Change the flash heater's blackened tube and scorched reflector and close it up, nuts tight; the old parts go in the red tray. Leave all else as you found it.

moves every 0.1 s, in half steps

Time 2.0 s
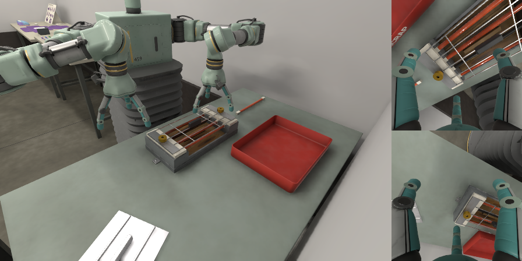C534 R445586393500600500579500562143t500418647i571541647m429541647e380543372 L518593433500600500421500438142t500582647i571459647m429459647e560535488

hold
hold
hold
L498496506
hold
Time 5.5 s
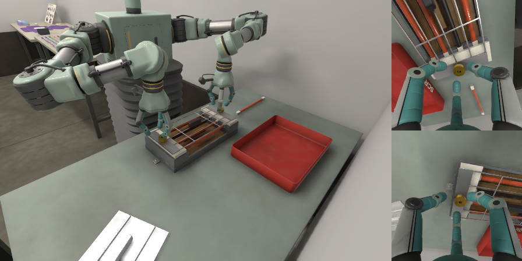C534 R470597392500600500592500539046t500469647i527515647m473515647e404552372 L528598444500600500422500563046t500531646i527485647m473484647e565529502

R514506501500506498500 L507502512500532500500
R514504501 L507502512500530500500
R512502501500504500500 L505500510500524500500
R510502503 L505500508500522500500
R508502503500504500500 L502500506500516500500
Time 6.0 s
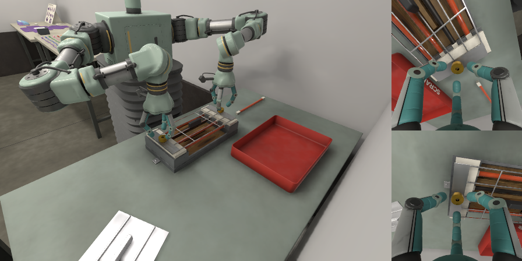C534 R473599392500600500593500536046t500469647i527515647m473515647e406553373 L529599446500600500436500577046t500531646i527485647m473485647e566528505

R506502502 L502500506500514500500
L500498504
hold
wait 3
R498496502
R498494502 L496496502
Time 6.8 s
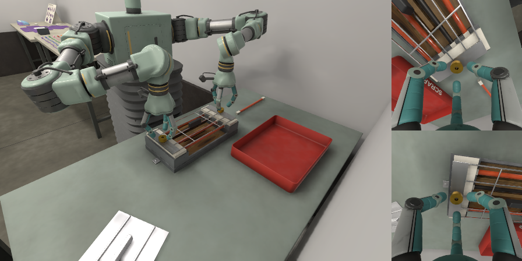C534 R473599392500600500594500535046t500469647i527515647m473515647e407553373 L530599446500600500439500580046t500531646i527485647m473485647e566528505

hold
hold
L498496502
R498498502
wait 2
R498510502498500500500 L498512500
R498524502 L498524500
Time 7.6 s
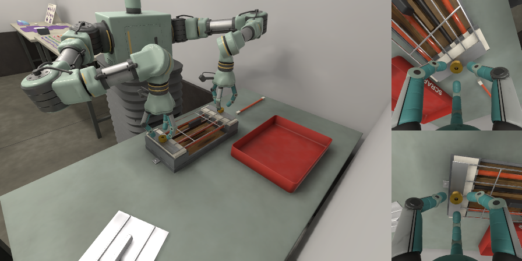C534 R473599392500600500594500535046t500469647i527515647m473515647e407553373 L530599446500600500439500580046t500531646i527485647m473484647e566528505

R498532502 L498532500500500498500
R498528502 L498528502
R498516502 L498518502
hold
hold
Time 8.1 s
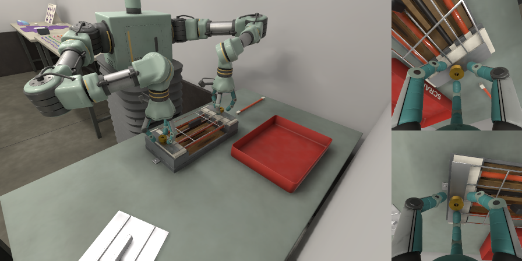C534 R473604392500600499594500535046t500469647i527515647m473515647e407557373 L530604446501600500439500580046t500531646i527485647m473484647e566531504

Rt500505500i496498500m504498500 Lt500496500i496502500m504503500
Ri495497500m505497500 Li495503500m505503500
Rt500505500i495497500m505497500 Lt500495500i495503500m505503500
R498498500t500505500i495497500m505497500 Lt500496500i495503500m505503500
Rt500505500i495497500m505497500 Lt500496500i495503500m505503500
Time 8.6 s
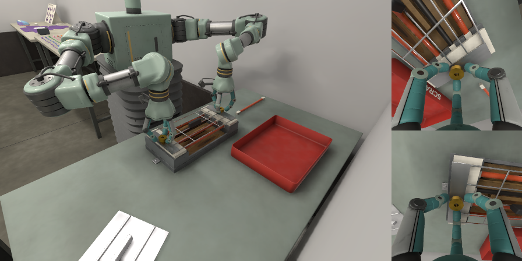C534 R473604392500600499594500535034t500475647i521512647m479512647e407557373 L530605446501600500439500580034t500525646i521488647m479488647e566531504

Rt500505500i495497500m505497500 Lt500496501i495503500m505503500
R498498502t500505500i495497500m505497500 Lt500496500i495503499m505503499
Rt500505500i497498500m501500500 Lt500495500i497502500m501500500
Rt500506497i492495496m508495496 Lt500498499i498501499m502501499
Rt500515492i480488488m521488488 Lt500489496i486508493m515508493
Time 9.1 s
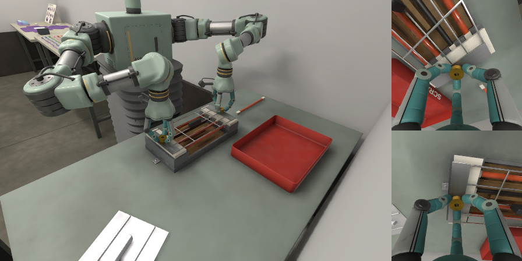C534 R473604392500600499594500535025t500481647i517510647m482511647e407557373 L530604446501600500439500580026t500521647i518490647m482490647e566531504

Rt500524486i470482478m531482478 Lt500480490i474515483m527515483
Rt500523487i471483479 Lt500474485i467519475m533519475
Rt500518491i478487486m523485485 Lm532518476
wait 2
Ri478486486 Lm532517477
R498496502500498500500
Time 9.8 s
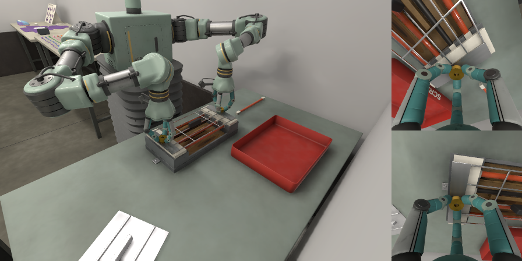C534 R473604392500600499594500535023t500481646i516510646m483511646e407557373 L530605446500600500440500580022t500519646i517490646m484491646e566531505

R498496502500490500500 L498496500498490500500
R498496502500480500500 L498496500498478500500
R498496502500464500500 L498496500500464500500
R498496502500450500500 L498496500500452500500
R498496502500430500500 L498496500500432500500
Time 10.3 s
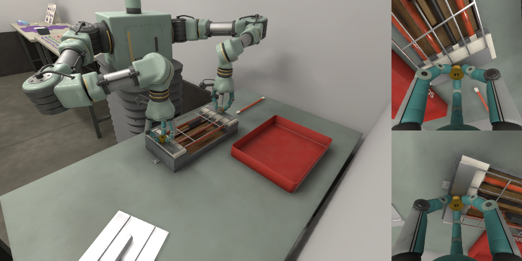C534 R473604392500600499584500554023t500481646i515510646m483510646e406555373 L530605446500600500425500566022t500519646i516490646m484492646e566532505

R498496502500410500500 L498496500498412500500t500476486m532516477
R498496502500388500500 L498496500498390500500
R498496502500372500500 L498496500500374500500e502538498
R498496502500362500500t500520489i478485485m525486484 L498494500500364500500
R500496502500358500500t500522487i475483482m528484481 L498494500500360500500
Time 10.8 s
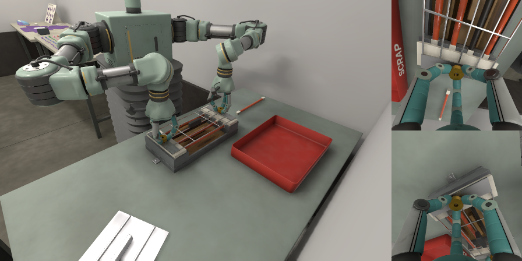C534 R473604392500600499516501599023t500481646i515510646m483510646e406549372 L529605446500600500400500491022t500519646i517490646m484491646e567538505

R500496502500356500500t500525485i473482479m530483478 L500496500498358500500
R500496502500356500500t500526485i471481477m531482477 L500496500498358500500
R498496502500356500500 L500496500498358500500
R498496502500356500500m530482478 L500494500500358500500
R500496504500356500500 L500496502500360500500m533515477
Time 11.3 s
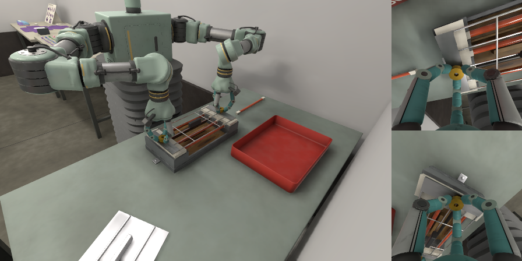C534 R473604392500600499424500565022t500481646i516509646m484510646e406541372 L529605446500600500455500411022t500519646i517490646m484491646e567545506

R500496504500356500500t500523487i473483480m527483481 L500496502500360500500
R500496504500356500500t500524486i472482479m528482479 L500494502498360500500
R498496504500356500500t500526485i470482477m529481478 L500494502498360500500
R498496504500356502500 L500496502500360500500
R498496506500356502500 L498496502500360500500e491544491
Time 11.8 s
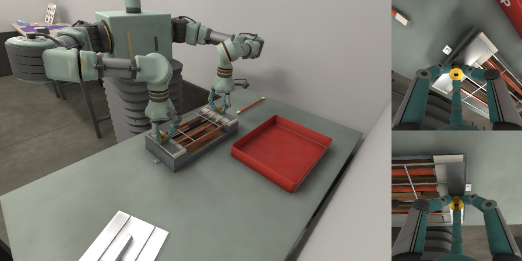C534 R473604392500600499405500469022t500481646i516509646m484510646e407534372 L529605446500600500550500414022t500518646i517490646m484490646e567552506

R498496506500356502500 L498494502500358500500
R498496506500356500500 L498494504500360500500
R498496506500356500500 L498494504500360500500e494528494
R498496506500356500500 L498496504500360500500e496514496
R498496506500356502500i471480478 L498496502500360500500e498506496
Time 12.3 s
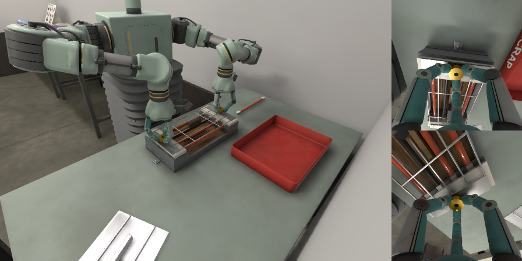C534 R473604392500600499477499403022t500481646i515510646m484510646e408528373 L530605446500600500600500496022t500519646i517491646m484490646e565560505

R496496504500356502500 L498496502500360500500e498504496
R496496504500356502500 L496496502500360500500e498502494
R496496504502358502500 L496494502500362500500i467517476e500502498
R496496504502368502500 L496494502500370500500
R496496504500384500500t500519490i477484484m523484485 L496496502500388500500t500482490i473513483m525512484e496510494
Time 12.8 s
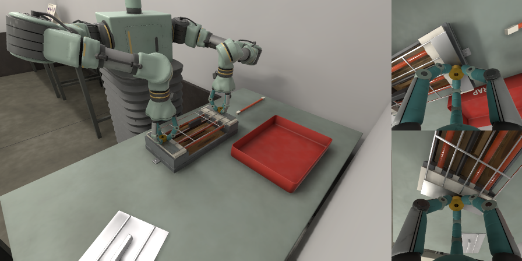C534 R474604392500600499569500428022t500481646i515510646m483510646e409523374 L530604446500600500560500580022t500519646i517490646m484490646e565560505

R496496504500422500500t500507497i492494496m509494496 L496496502500424498500t500494498i490505496m509505496
R496496504500458500500t500499500i501500500m500501500 L496496502500460498500t500501500i501500500m500499500
Rt500498500i502501500m499501500 Lt500502500i502499500m499499500
Rt500497500i503501500m499501500 Lt500503500i503499500m498498500
Rt500496500i503501500m498501499 Lt500503499i503498499m498498499
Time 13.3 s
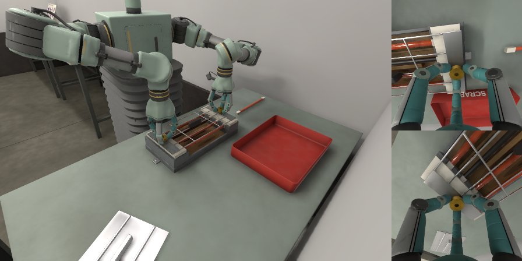C534 R473604392500600499586500448029t500478646i518512647m480512647e409521375 L529604446501600500538500593029t500523646i520489647m481489647e565561505

Rt500496500i506502500m497502499 Lt500505500i504497500m495497500
Ri504501500m496502499 Lt500503500i503498500m496498500
Rt500498500m497501500
Rm499500501
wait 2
R498498502500538500500 L498496500500536500500
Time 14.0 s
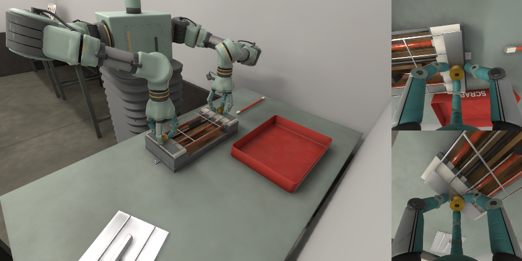C534 R473604392500600499585500448037t500474646i523513647m477513647e409521375 L529604446501600500538500593037t500526646i523487647m477487647e565561505

R498498502500576500500 L498496500500576500500
R498498500500618500500 L500496502500618500500
R500496500498638498500 L500498502500638500500
R498496500498650498500 L498498502500650500500
R498496502498656498500 L496498502500654500500
